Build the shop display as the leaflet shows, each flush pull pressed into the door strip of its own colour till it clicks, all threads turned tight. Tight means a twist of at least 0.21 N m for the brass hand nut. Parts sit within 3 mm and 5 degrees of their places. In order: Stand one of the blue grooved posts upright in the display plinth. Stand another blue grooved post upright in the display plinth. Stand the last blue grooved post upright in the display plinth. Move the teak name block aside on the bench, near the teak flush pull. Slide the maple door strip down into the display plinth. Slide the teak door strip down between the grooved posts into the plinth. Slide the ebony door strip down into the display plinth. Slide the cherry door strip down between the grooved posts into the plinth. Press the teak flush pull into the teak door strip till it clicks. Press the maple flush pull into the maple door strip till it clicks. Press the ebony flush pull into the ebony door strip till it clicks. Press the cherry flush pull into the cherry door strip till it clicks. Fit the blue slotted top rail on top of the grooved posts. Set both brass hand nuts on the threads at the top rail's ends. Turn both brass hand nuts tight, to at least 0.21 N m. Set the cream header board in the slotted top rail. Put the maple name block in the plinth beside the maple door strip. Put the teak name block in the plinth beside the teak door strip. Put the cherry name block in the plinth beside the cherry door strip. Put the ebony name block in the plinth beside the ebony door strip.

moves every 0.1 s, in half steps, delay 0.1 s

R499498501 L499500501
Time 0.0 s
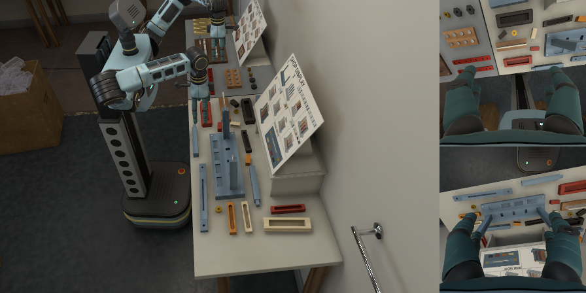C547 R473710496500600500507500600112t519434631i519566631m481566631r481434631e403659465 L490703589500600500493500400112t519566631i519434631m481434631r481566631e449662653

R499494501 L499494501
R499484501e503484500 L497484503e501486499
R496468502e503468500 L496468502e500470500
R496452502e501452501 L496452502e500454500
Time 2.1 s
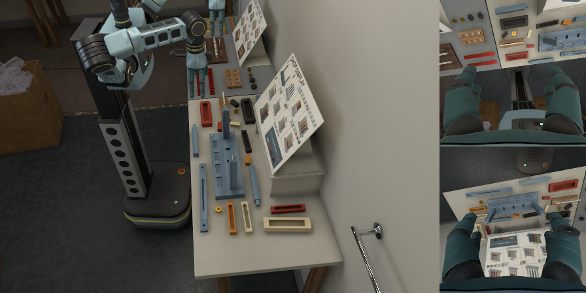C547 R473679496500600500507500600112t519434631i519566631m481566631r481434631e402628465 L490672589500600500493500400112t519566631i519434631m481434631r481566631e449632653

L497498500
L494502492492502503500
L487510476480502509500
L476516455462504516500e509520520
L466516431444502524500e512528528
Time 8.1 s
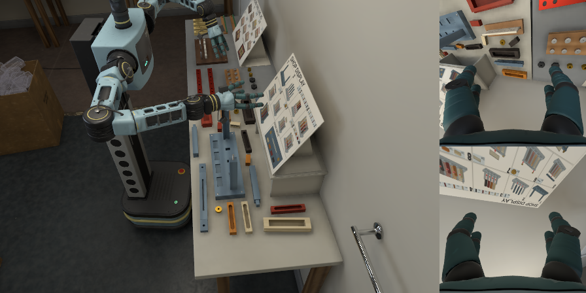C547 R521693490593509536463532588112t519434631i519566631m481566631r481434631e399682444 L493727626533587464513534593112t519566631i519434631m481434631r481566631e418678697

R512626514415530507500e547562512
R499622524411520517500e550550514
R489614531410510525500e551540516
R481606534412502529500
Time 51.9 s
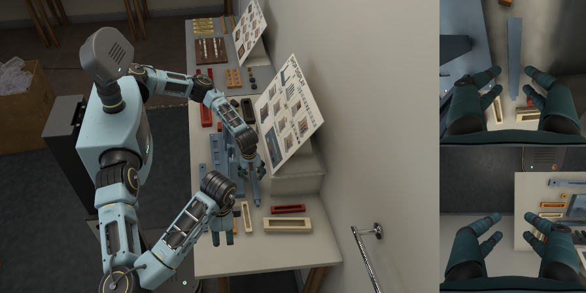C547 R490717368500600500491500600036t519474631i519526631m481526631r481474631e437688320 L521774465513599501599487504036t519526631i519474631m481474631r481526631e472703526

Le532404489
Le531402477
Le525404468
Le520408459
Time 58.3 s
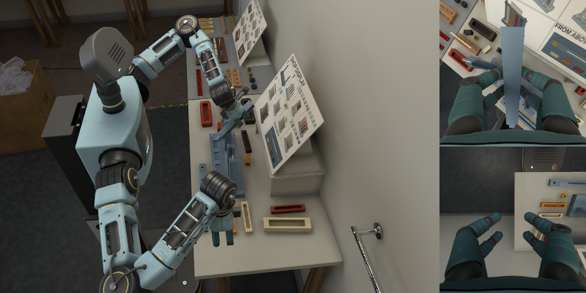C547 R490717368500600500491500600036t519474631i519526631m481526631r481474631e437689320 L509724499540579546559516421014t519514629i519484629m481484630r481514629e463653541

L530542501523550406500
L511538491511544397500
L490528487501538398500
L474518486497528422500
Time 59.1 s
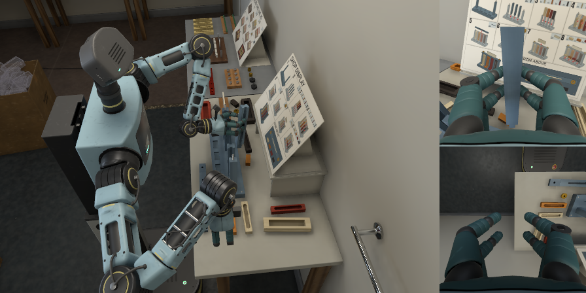C547 R490717368500600500491500600036t519474631i519526631m481526631r481474631e437688320 L510730497595515529531487406014t519514629i519484629m481484630r481514629e473666531

L475514476491510486500e426686623
Re501502501 L479500513501502479500e386696643
L481488540509496473500e399632600
L478492534508500474500e439564547
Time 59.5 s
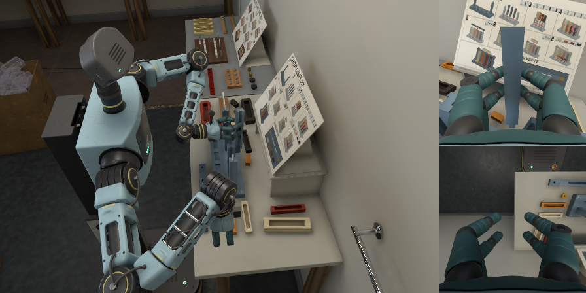C547 R490717369500600500491500600036t519474631i519526631m481526631r481474631e437688320 L506730497596505527527482406014t519514629i519484629m481484630r481514629e460694550

L478500509504504479500e472534515
L470512499501508479500e475536509
L449534501502512474500e459554511
L434560509502516474500e440568517
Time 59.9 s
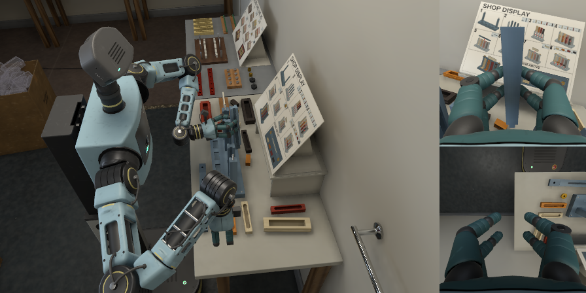C547 R491717368500600500491500600036t519474631i519526631m481526631r481474631e437689320 L502732497597494523522481404014t519514629i519484629m481485630r481514629e454702552

L435586516504518482500e427570519
L452598521503518491500e427558519
L472592523501516499500e438540515
L486572520e455524512
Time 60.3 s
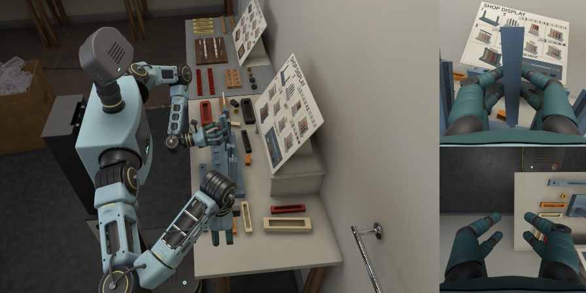C547 R490717368500600500491500600036t519474631i519526631m481526631r481474631e437689320 L493747499598486513510481402014t519514629i519484629m481484630r481514629e442712555

L495540514500506503500
L497516506
hold
hold
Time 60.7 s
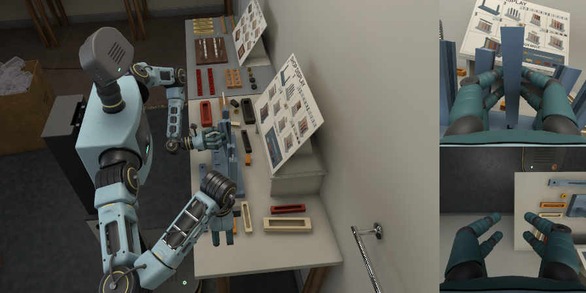C547 R490717368500600500491500600036t519474631i519526631m481526631r481474631e437689320 L492753501599487511508481402014t519514629i519484629m481484630r481514629e439714556

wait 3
L500504500
L500512500e494508497
L500518500e490514496
L500520500e487516496
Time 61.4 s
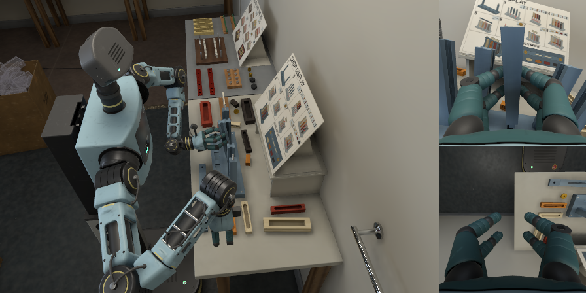C547 R490717368500600500491500600036t519474631i519526631m481526631r481474631e437689320 L493754501599487511508481402014t519514629i519484629m481484630r481514629e439715555

L499516501e486512497
L496512504e483510500
L492508506e482504505
L489504509e482502507
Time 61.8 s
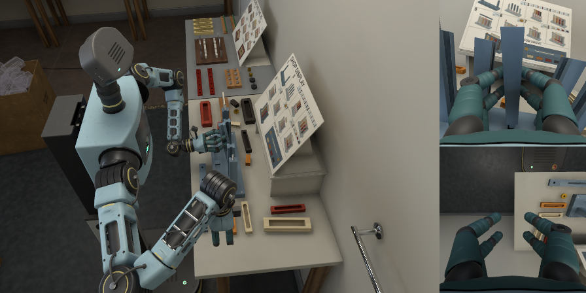C547 R490717368500600500491500600036t519474631i519526631m481526631r481474631e437688320 L493757501599487511508481402014t519514629i519484629m481484630r481514629e436717555

L492502506504502501500
L497500500507502504500
L503500491511502508500t500490496i500519492r500478489
L508500486512502511500
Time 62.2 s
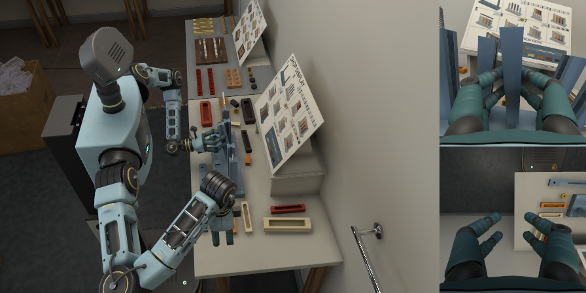C547 R490717368500600500491500600036t519474631i519526631m481526631r481474631e437688320 L492757501599488510507483402014t519514629i519484629m481485630r481515630e435717556

L512500484514502514500
L514500483514502514500
L514500483517502514500
L512502481516502512500
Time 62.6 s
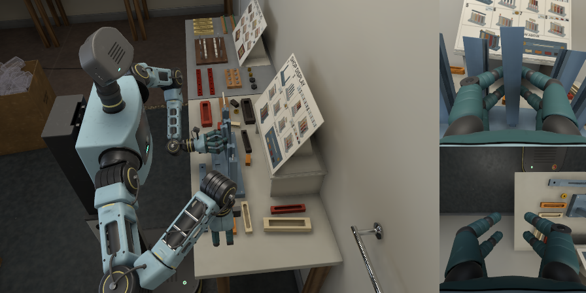C547 R490717368500600500491500600036t519474631i519526631m481526631r481474631e437688320 L495757499599494508508492401014t519514629i519484629m481485630r481515630e436716556

L512502484513500512500
L510502487509500508500
L507500493506500506500
hold
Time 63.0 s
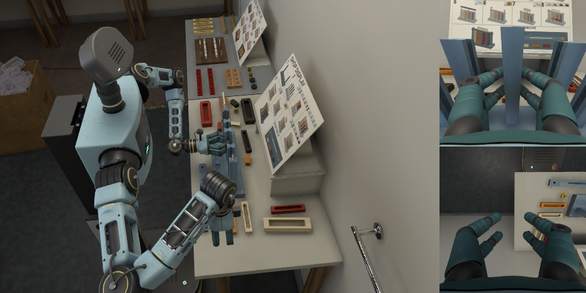C547 R490717368500600500491500600036t519474631i519526631m481526631r481474631e437688320 L497758496600500508508499400014t519514629i519485629m481485630r481514630e437716555

hold
hold
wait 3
L497506500499500499500
L497514500
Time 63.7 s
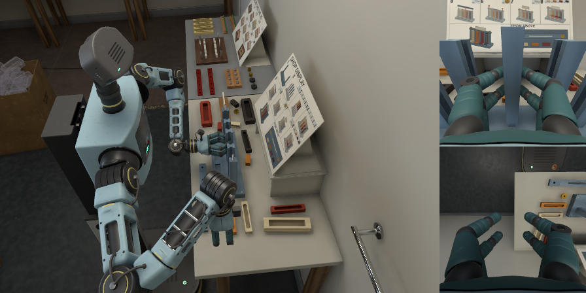C547 R490717368500600500491500600036t519474631i519526631m481526631r481474631e437688320 L497758496600501508508501400014t519514629i519485629m481485630r481514629e437716555

L499518501
L499518501t500493497i500514494m500516493r500483492
Lt500497499i500505498m500505498r500494498
Lt500501500i500499500m500499500r500501500
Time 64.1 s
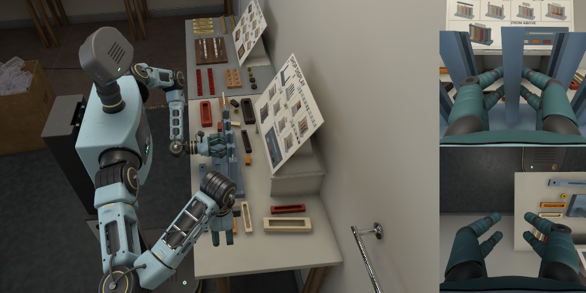C547 R490717368500600500491500600036t519474631i519526631m481526631r481474631e437688320 L497761496600500508508500400014t519515629i519484629m481484630r481515630e438717554

Lt500503500i500497500m500497500r500503500
Lt500505500i500495500m500495500r500505500
Lt500509501i500492501m500492501r500509501
Lt500509501i500491501m500491501r500510501
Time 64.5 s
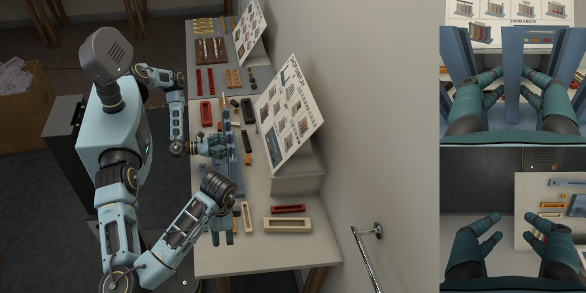C547 R490717368500600500491500600036t519474631i519526631m481526631r481474631e437688320 L497761496600500508508500400025t519520630i519479630m481479630r481519630e438717554

Lt500506501i500495501m500494501r500507501
hold
Lm500499500
hold
hold
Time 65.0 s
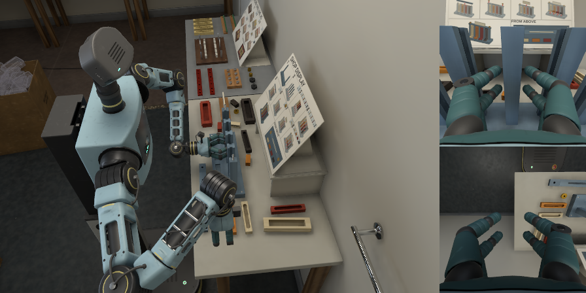C547 R490717368500600500491500600036t519474631i519526631m481526631r481474631e437688320 L497761496600500508508500400036t519526631i519474631m481473631r481526631e438717554

L494498500
L477486498m500501500
L456474497
L439472497500500497500
L435472499500502492500
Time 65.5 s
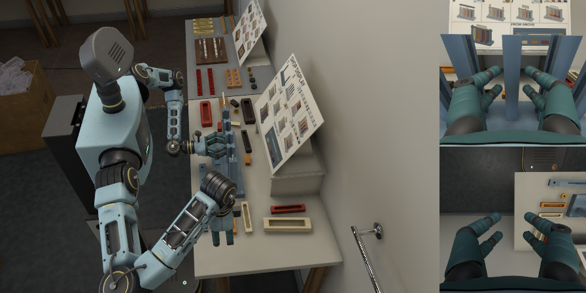C547 R490717368500600500491500600036t519474631i519526631m481526631r481474631e437688320 L492758495600500508508500400036t519526631i519474631m481474631r481526631e435717555

L441450504498504476500
L453422508493506461500e473494516
L478392512489504448500e471490519
L505378515483500445500e479486519
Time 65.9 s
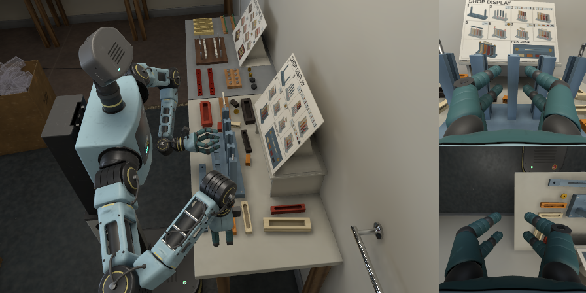C547 R490717368500600500491500600036t519474631i519526631m481526631r481474631e437689320 L484744496598479505504495400036t519526631i519474631m481474631r481526631e431716558

L539378518475492457500
L570388520463486473500
L600408523443480493500
L615430527427478507500
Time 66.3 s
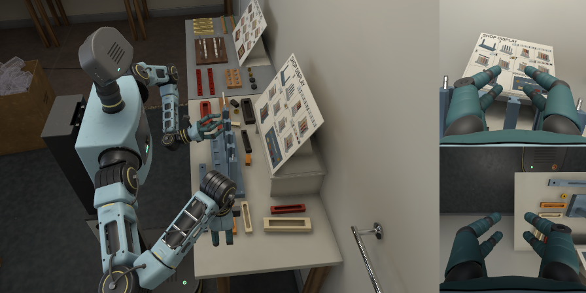C547 R490717368500600500491500600036t519474631i519526631m481526631r481474631e437689320 L494727500593467517509475404036t519526631i519474631m481474631r481526631e433714559

L615458533408476520500
L604480536397476526500
L586502538392474529500
L570516537390470531500
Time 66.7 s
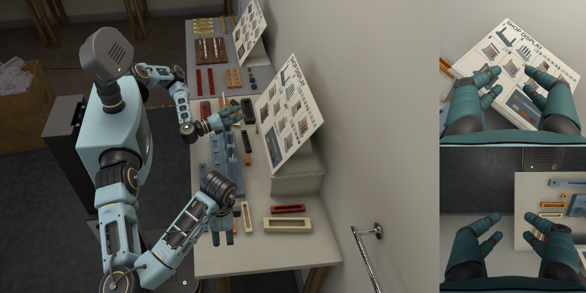C547 R490717368500600500491500600036t519474631i519526631m481526631r481474631e437688320 L514723507590502544530425441036t519526631i519474631m481474631r481526631e439714555

L554526533392464532500
L542532529393458533500
L529536525397452535500e525516471
L517538522402446536500e529512470
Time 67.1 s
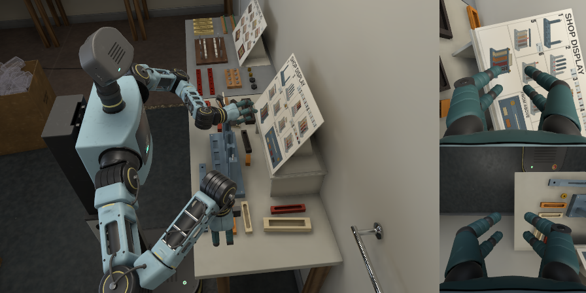C547 R490717368500600500491500600036t519474631i519526631m481526631r481474631e437688320 L521729512576542550551414496036t519526631i519474631m481474631r481526631e443717551

L507538518407438536500e530516463
L499538516412432537500
L492540511419426539500
L486544509425422541500e530504468
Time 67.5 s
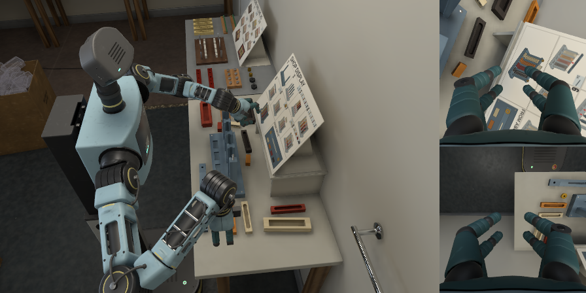C547 R490717368500600500491500600036t519474631i519526631m481526631r481474631e437688320 L521737515544581540555441559036t519526631i519474631m481474631r481526631e448721544

L482544507430418544500e534474494
L479542508436416547500e531460511
L477546506439418552500e524468507
L476554502445424555500e517478502
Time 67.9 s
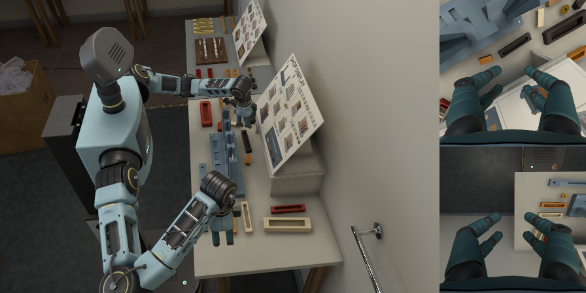C547 R490717368500600500491500600036t519474631i519526631m481526631r481474631e437688320 L517745515504599515526485595036t519526631i519474631m481474631r481526631e453717543

L477562498449444553500e513484501
L480570492457470545500e510486504
L483570489465506528500e507484507
L487564488475536509500e506484508
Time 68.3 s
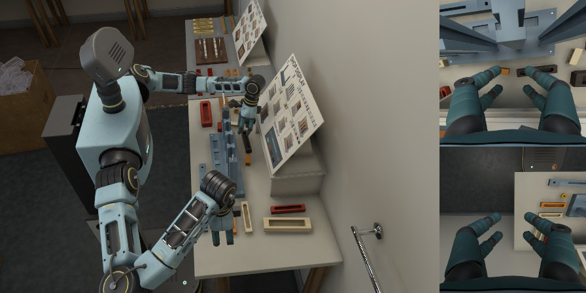C547 R490717368500600500491500600036t519474631i519526631m481526631r481474631e437689320 L513759513474595485506517598036t519526631i519474631m481474631r481526631e455714544

L490554487483554495500e502490507
L494546486488560486500
L497536486491560483500
L498530484494560480500
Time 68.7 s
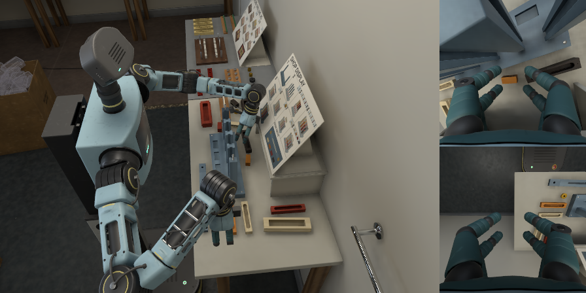C547 R490717368500600500491500600036t519474631i519526631m481526631r481474631e437688320 L513766511475596486536523591036t519526631i519474631m481474631r481526631e454713545

L498528484497558480500
L498526487498554479500
L501522487500552480500
L504518487500550480500
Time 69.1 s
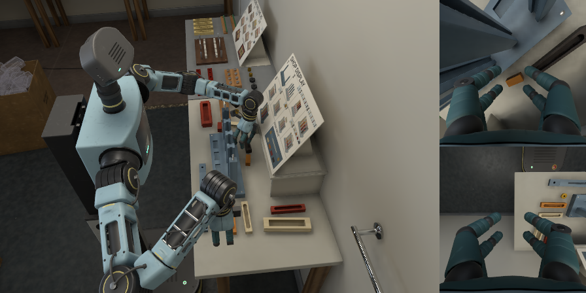C547 R490717368500600500491500600036t519474631i519526631m481526631r481474631e437688320 L513771508482598492566518573036t519526631i519474631m481474631r481526631e453714545

L507514484502548480500
L510508484504546479500
L511506483505544477500
L511504483505544477500
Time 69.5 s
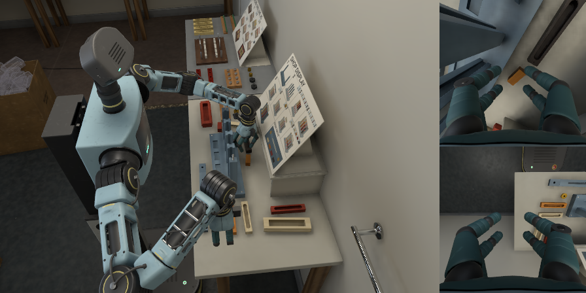C547 R490717368500600500491500600036t519474631i519526631m481526631r481474631e437688320 L515773505493600497586507551036t519526631i519474631m481474631r481526631e453714545

L510504484505542477500
L511504486505542477500
L511504486505542480500
L511504486505542480500
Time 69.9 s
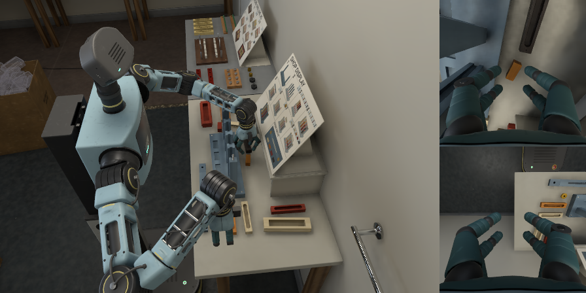C547 R490717368500600500491500600036t519474631i519526631m481526631r481474631e437688320 L518774503506600501596494528036t519526631i519474631m481474631r481526631e452714546

L511502486505540480500
L510504487504536482500
L505502491504524487500
hold
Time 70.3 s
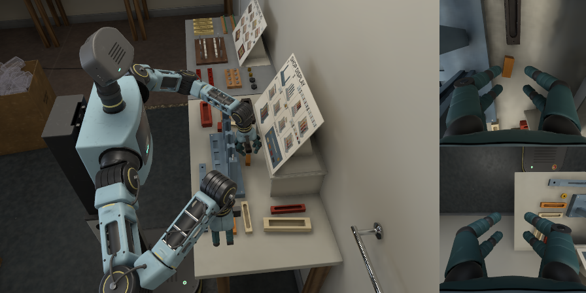C547 R490717368500600500491500600036t519474631i519526631m481526631r481474631e437688320 L520774500516599502599484506036t519526631i519474631m481474631r481526631e451714547

L500498500500504497500
L499498501
hold
hold
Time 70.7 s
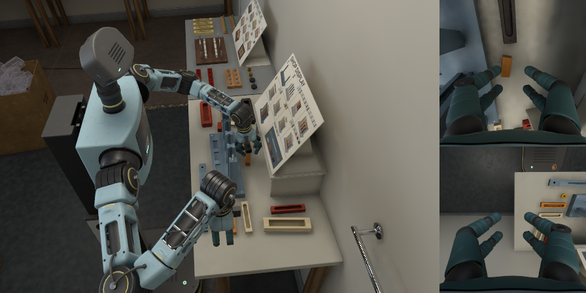C547 R490717368500600500491500600036t519474631i519526631m481526631r481474631e437688320 L520774500517598502598483504036t519526631i519474631m481474631r481526631e451714547

hold
Le509486503
Le517464511
Le527446515
Le530436515
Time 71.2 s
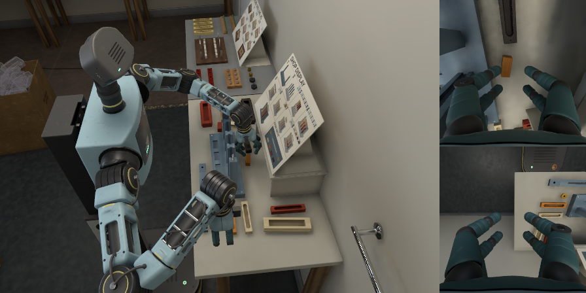C547 R490717368500600500491500600036t519474631i519526631m481526631r481474631e437688320 L520774500517598502598483504036t519526631i519474631m481474631r481526631e453709549

Le531432511
Le531430505
Le528432502
Le528436497
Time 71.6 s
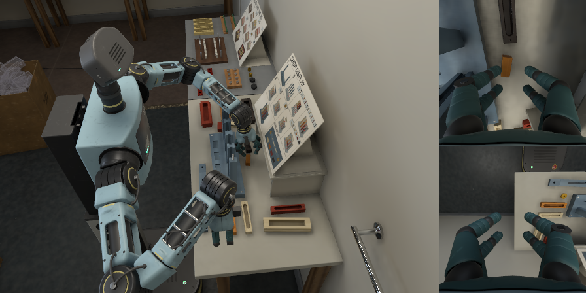C547 R490717368500600500491500600036t519474631i519526631m481526631r481474631e437688320 L520775500518598502598482504036t519526631i519474631m481474631r481526631e458698550

hold
hold
hold
hold
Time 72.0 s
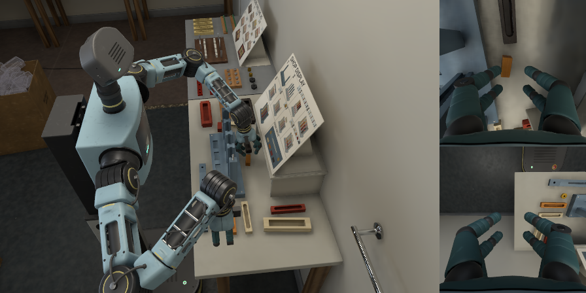C547 R490717368500600500491500600036t519474631i519526631m481526631r481474631e437688320 L520774500517598502598483504036t519526631i519474631m481474631r481526631e460692550

L493504502499496513500t500499500i500502500m500503500r500497500
L492510500498492526500t500493499i500511498m500511498r500489498
L492526500t500497500i500505499m500506499r500494499e519510474
L496540502499496513500t500500501i500499500m500498500r500501500e518512476
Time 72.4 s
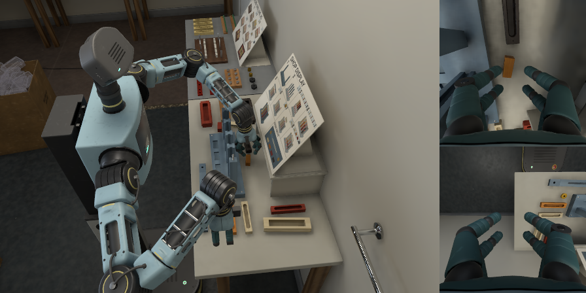C547 R490717368500600500491500600036t519474631i519526631m481526631r481474631e437688320 L519775500509600501599491507028t519523630i519479630m481479630r481521630e462693548

L497550500t500503501i500495501r500505501e510518481
L499552501499500501500
L499548501499500507500
L500542503499500513500
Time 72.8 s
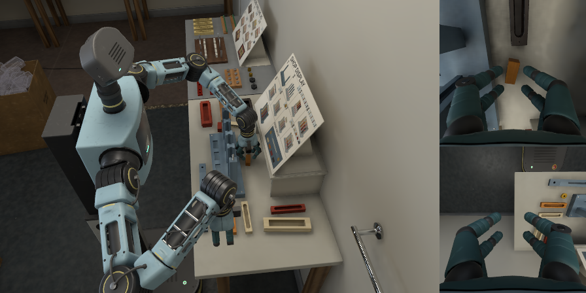C547 R490717368500600500491500600036t519474631i519526631m481526631r481474631e437688320 L519785500504600500600496508033t519525631i519476631m481476631r481524631e464697544

L500530500499500516500
L500522500499500513500
L500510500499500507500
hold
